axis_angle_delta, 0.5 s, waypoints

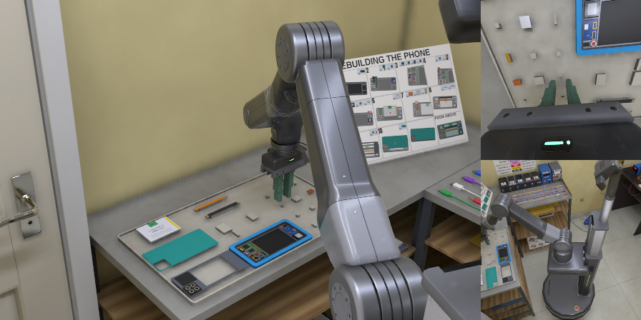R 665 -98 43, 0 0 -100, -37 93 0, 20. Base. Camera -556 429 866, 83 -28 -48, -32 -95 1

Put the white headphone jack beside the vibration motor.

position: 6.6 -2.7 -0.6; rotation: -0.23 -0.97 0.00 0.3
base: 0.0 0.0 0.0
